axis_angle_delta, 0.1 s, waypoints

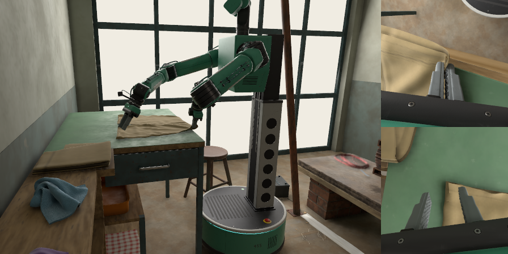R 732 148 869, 50 19 -85, 37 -93 2, 42. L 332 21 831, 8 -41 -91, -2 91 -42, 3. Base. Camera 633 1587 1225, -17 -95 -25, -98 17 1

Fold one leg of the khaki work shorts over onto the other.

right position: 0.2 0.0 -0.5; rotation: -0.01 0.20 -0.98 1.5
left position: 0.0 0.0 0.0; rotation: 0.25 -0.74 0.63 0.7; gripper: 0.0
base: 0.0 0.0 0.0
